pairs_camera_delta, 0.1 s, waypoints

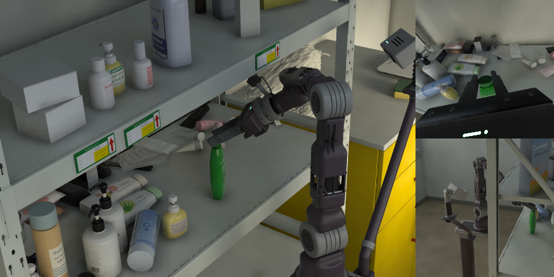R 20 -3 1765, -77 41 49, 29 -47 83, 33. Camera 2068, -5 -88 -48

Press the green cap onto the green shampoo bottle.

position x=+0 y=+1 z=+0 rotation rx=+0.5 ry=+0.0 rz=-0.1 grip=-33
